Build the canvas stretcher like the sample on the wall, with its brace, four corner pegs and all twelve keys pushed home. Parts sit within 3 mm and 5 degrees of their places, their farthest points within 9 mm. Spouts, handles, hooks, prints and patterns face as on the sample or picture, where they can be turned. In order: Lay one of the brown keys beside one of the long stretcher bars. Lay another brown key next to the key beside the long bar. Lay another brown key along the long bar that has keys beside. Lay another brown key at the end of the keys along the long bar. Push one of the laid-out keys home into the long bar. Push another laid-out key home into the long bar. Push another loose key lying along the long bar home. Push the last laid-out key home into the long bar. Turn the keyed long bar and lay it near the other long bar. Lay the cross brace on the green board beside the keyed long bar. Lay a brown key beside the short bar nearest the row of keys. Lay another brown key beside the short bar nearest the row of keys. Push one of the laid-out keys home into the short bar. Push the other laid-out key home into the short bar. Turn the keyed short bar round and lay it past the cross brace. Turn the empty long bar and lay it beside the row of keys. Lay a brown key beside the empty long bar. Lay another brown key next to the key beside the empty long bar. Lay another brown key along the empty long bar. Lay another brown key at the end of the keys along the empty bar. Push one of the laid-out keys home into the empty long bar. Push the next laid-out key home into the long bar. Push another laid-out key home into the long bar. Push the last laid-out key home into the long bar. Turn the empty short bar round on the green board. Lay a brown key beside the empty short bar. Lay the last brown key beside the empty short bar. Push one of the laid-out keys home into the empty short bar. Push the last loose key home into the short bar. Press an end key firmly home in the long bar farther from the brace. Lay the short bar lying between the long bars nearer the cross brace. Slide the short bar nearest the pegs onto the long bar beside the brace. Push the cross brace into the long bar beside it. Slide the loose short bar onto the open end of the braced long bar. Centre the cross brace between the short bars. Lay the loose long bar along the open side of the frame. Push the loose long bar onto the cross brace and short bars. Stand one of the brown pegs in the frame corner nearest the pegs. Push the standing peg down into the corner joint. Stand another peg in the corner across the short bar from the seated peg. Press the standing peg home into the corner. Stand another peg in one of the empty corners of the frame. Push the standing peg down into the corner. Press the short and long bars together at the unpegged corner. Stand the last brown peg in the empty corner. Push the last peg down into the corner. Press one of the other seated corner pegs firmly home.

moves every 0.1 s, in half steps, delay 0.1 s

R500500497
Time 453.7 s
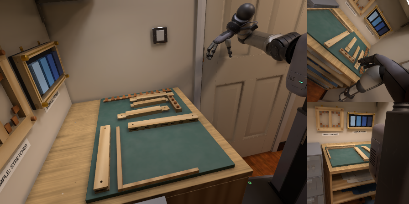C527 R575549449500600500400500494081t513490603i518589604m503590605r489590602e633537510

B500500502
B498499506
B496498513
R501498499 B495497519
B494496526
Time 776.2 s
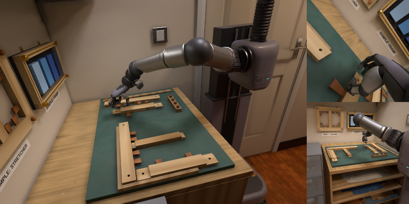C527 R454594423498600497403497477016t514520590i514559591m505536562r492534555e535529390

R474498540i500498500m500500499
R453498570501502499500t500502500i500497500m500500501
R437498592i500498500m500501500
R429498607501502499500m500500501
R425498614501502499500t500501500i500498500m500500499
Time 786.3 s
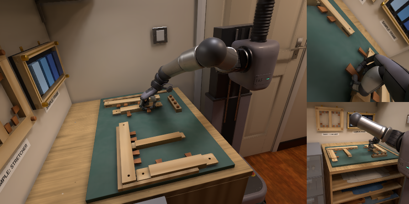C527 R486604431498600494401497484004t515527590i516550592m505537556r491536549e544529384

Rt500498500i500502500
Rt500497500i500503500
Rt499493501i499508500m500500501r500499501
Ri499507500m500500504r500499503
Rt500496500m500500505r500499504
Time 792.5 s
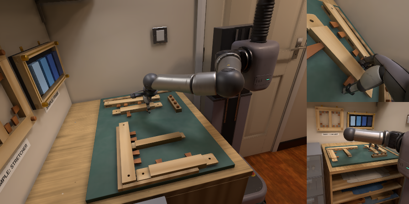C527 R485603437499600503479497598058t513501606i518571606m503572605r489572602e555551373

Ri500482498m500495500r500497500
Ri500483498
hold
Ri499483498m500495499
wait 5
Rt501520500i500487499m500496500r500498500
R501498499t500507501i500496500m500499500r500499500
R503498497t500499500i500501500m500501500r500501500
Rt500498500i500502500m500502500r500502500
Rt500498500i500503500m500503500r500504500
Rt500497500i500504500m500504500r500505500
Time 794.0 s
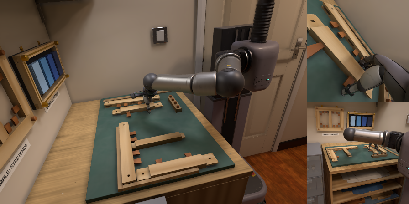C527 R485603436499600503479497598063t513498605i518574606m503574605r489574602e556551373

Rt500493498i500510500m500510500r500511500
Rt500493498
Rt500495499
Rt500499500
Rt500503501
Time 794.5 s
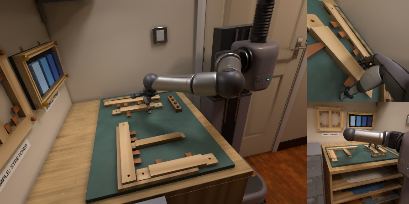C527 R485603436499600503479497598081t513490604i518584606m503584605r489585602e556551373

R501498499t500495498i500509497m500510498r500509498
R499498496
R498498491500502500500
R496500490
R496500490500504500500t500499499
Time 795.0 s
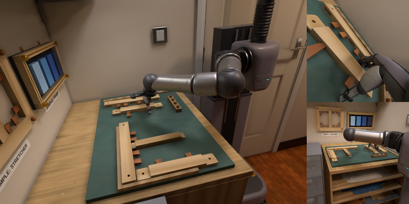C527 R485603436499600503479497598081t513487602i518593603m503592604r489593601e556551373

R495500491
R486498491
R469498490500502500500
R450498486
R433498482
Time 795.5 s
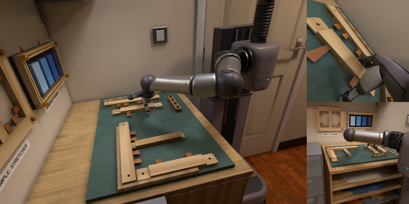C527 R481603433499600503481497598081t513486601i518593603m503593603r489594600e553552374

R423498481
R420498480
R426496484
R438494488
R456496494t500507503i500489503m500492502r500491502
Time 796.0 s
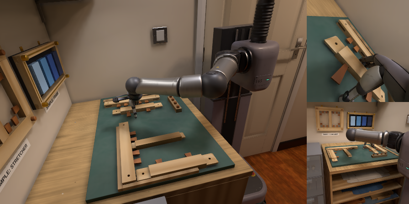C527 R466603430500600504481496598081t513486601i518593603m503593603r489594600e542554380

R478498496t500511504i500485503m500488502r500487502e482510513
R490500498t500510503i500489502m500489502
R497500500t500501500i500498500m500488500r500488500
R500500503i500499500m501500500r500496500
R501500507t500507501i500494501m501500500
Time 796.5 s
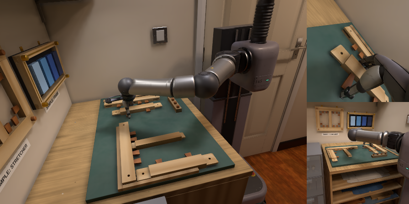C527 R461603429499600503481497598074t513493604i518581605m503579605r489578602e539555381

R501500510t500520503i500488502m500499501r500498500
R501498513t501533502i500479499m500488499r501496500
R499498511m500489499
Ri499482498m500492499r500496500
Rt501524499i499481498r500496500
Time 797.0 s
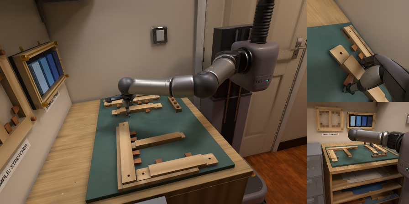C527 R461603431499600503481497598058t512503606i518574606m504574605r490575602e539555382

hold
Rt502525499r500497500
Rt502525498r500497500
hold
Rr500497500
hold
Rr500497500
hold
Rt501525499
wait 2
Rt500513501i500491500m500497500r500498500
R503498497t500501500i500501500m500500501r500501500
Rt500499500i500502500m500502500r500502500
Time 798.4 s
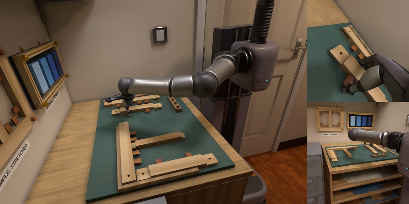C527 R461603431499600503481497598060t513501606i518574606m503574606r489574602e538555382

Rt500498500i500503500m500503500r500503500
Rt500497500i500503500m500504499r500504500
Rt500494499i500508500m500508500r500509500
Rt500493499m500508500r500509500
Rt500494499
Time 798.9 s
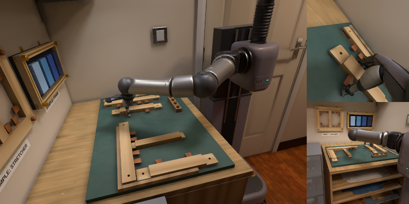C527 R461603431499600503481497598072t513496605i518581606m503581605r489581602e539555382

Rt500497500i500502500
Rt500501500
Re499490501
R503488500
R503476500
R503470500
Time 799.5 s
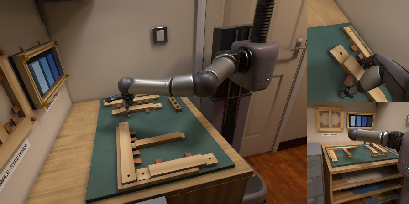C527 R461603431499600503481497598078t513494604i518585606m503585605r489585602e539554382

R503468500t500505500i500499500m500496500r500496500
R507474505508500500500i500498500m500495500
R511484509517502504500i500498500r500495500
R516490512527504506500i500497499
R519494515532504506500t500503500i500501500r500499500
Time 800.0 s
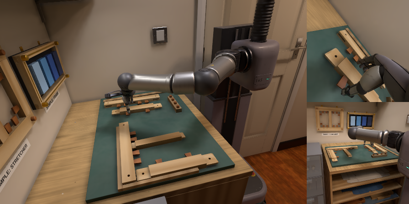C527 R462598432499600509482491598069t513499604i518582606m503580605r489580602e541554381

R516502512528504504500t500510501i500497501m500497500
R512512511520502504500t500499500i500498500m500499500
R505516506t500497500
R500516503m500501500
R496510498
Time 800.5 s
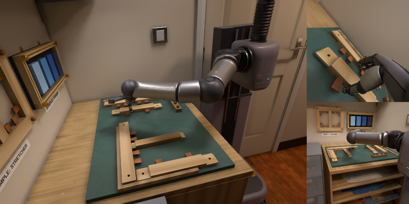C527 R464599434496597524484476596066t513501605i518579606m503578605r489580602e543560379

R493506498
hold
hold
R499498499
hold
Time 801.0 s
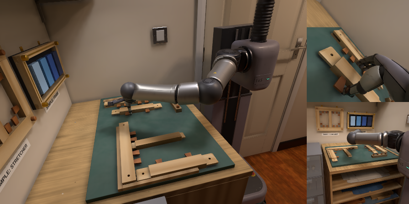C527 R463601434496597524484476596067t513500605i518579606m503579605r489580602e542560380

hold
R503498500
R506496500
R508494500
R511488501
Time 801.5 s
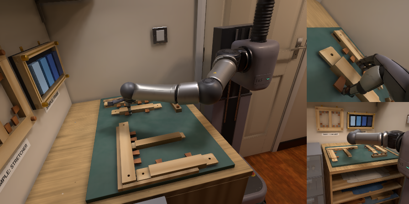C527 R463600434496597524484476596067t513500605i518579606m503579605r489580602e543560380

R508482500e501500499
R506480500
hold
hold
hold
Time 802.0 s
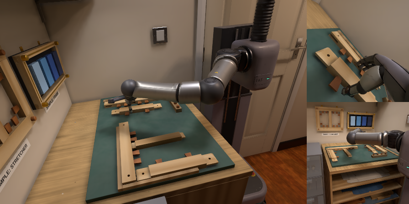C527 R464598434496597524484476596067t513500605i518579606m503579605r489580602e544560379

hold
R501488501493500498500t500495500i500505500m500505500r500505500
R501480501485502498500t500494500m500506500
R493480498475502496500
R485490492469502496500
R477512486472502496500
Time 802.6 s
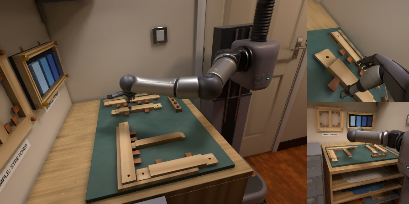C527 R464595433498599515484485598078t513494605i518584606m503585605r489585602e542556380

R477530483479502498500
R482540486
R492540491494500500500t500504500i500497500m500496500r500496500
R497530497t500511500i500489500m500488500r500489500
Rt500509500i500491500m500493500r500494500
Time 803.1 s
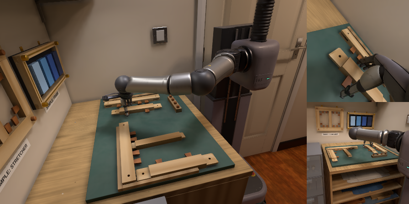C527 R460602430500600503485497599069t513499605i518579606m503580605r489580602e537553383

R501508501t500506501i500498500m500499500r500496500
R503502500t500516500i500494500m500498500r500497500
Rt501526498i499487500m500494499
R503498500t501527497i499484500m500492499r500496500
Rt501527496i500483499m500491499r500495500
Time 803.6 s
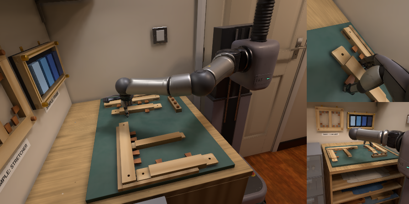C527 R460603430499600503485497599058t513505605i517576606m503576605r489577602e537553383

hold
Ri500483499r501495500
hold
hold
Rr500495500
hold
hold
Rm501493499
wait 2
Rt500521498i500488500m500495500r500496500
R501498499t500507500i500496500m500498500r500499500
R503498497t500499500i500501500m500501500r500501500
Rt500498500i500502500m500502500r500502500
Rt500498500i500503500m500504500r500504500
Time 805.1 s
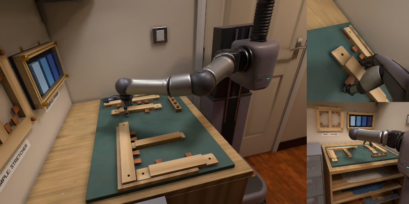C527 R460603430499600503485497599060t513503605i518576605m503576605r489576602e537553383

Rt500497500i500504500m500504500r500505500
Rt500493500i500507500m500507500r500507500
hold
hold
hold
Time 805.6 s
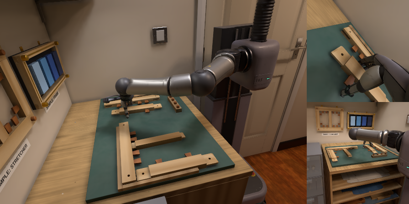C527 R460603430499600503485497599077t513495605i518584606m503585605r489584602e537553383

hold
R503474503
R509452510
R533446540e515482489
R559458571500498500500
R579474596
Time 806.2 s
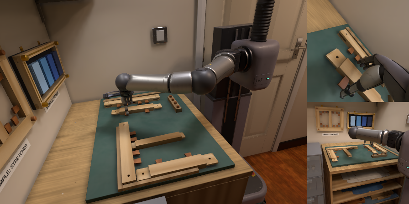C527 R461598432499600503485497599077t513495605i518584606m503585605r489585602e538551383

R589488608
R589494608500498500500
R584500602
R564510577
R544520552
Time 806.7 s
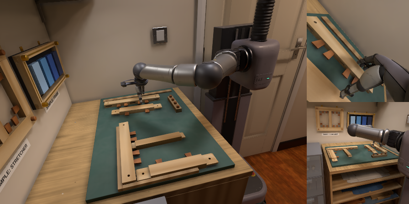C527 R477595452499600503483497599077t513495605i518584606m503585605r489585602e541545381

R524520527
hold
hold
hold
hold
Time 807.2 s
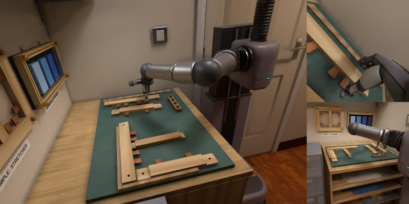C527 R483598459499600503483497599077t513495605i518584606m503585605r489585602e541544381

R500508500e497514500
R500518500e497516500
R500524500e496514501
R503524500t499503500i500496500m500496500r500496500
R503518500t499511500i500489500m500488500r500489500
